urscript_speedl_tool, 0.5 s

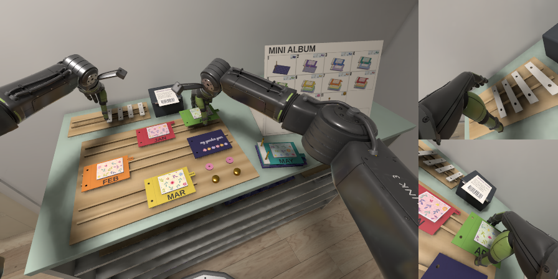R -32 415 535, 0 100 1, -36 -1 93, 86, tips 15 -3 125, 24 98 126, 6 98 125, -10 40 61, -21 39 55. L -401 421 575, -10 99 -3, 43 2 -90, 96, tips 15 12 123, 21 -105 125, 4 -106 125, -12 -107 122, -27 -101 104. Base. Head 6 46. Camera 1275, 0 72 70, 100 0 0

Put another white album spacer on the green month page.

speedl(in_tool([-0.110, -0.142, -0.104, 0.00, -0.01, 0.20]), a=5) # right
rq_move(66) # right
set_thumb([0.000, 0.000, 0.000]) # right
set_index([0.000, 0.000, 0.000]) # right
set_middle([0.000, 0.000, 0.000]) # right
set_ring([0.000, 0.002, -0.003]) # right
set_little([0.000, 0.002, -0.004]) # right
speedl(in_tool([0.000, 0.000, 0.000, 0.00, 0.00, 0.00]), a=5) # left
rq_move(0) # left
set_thumb([0.000, 0.000, 0.000]) # left
set_index([0.000, 0.000, 0.000]) # left
set_middle([0.000, 0.000, 0.000]) # left
set_ring([0.000, 0.000, 0.000]) # left
set_little([0.000, 0.000, 0.000]) # left
set_base([0.000, 0.000, 0.000])
set_head([0.00, 0.00])
